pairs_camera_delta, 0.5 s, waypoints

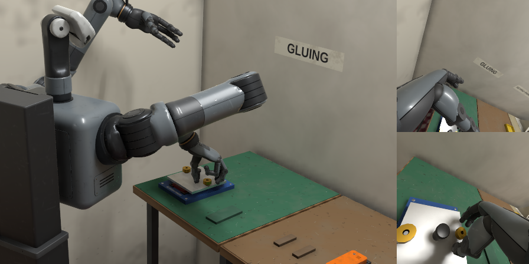R 28 148 1865, -2 94 35, 99 -2 10, 49, tips 17 14 124, 27 80 125, 6 80 125, -13 40 66. L -102 -314 1878, 67 60 -44, -55 0 -84, 96, tips 17 13 122, 29 -106 123, 6 -107 125, -18 -107 121. Camera 866, 3 -93 -36

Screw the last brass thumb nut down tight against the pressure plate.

R: position x=+0 y=+0 z=+0 grip=-18 thumb thumb_x=+0 thumb_y=+9 thumb_z=+0 index index_x=+0 index_y=-10 index_z=+0 middle middle_x=+0 middle_y=-10 middle_z=+0 ring ring_x=+0 ring_y=+0 ring_z=+0 | L: position x=+0 y=+0 z=+0 rotation rx=+0.0 ry=-0.1 rz=+0.0
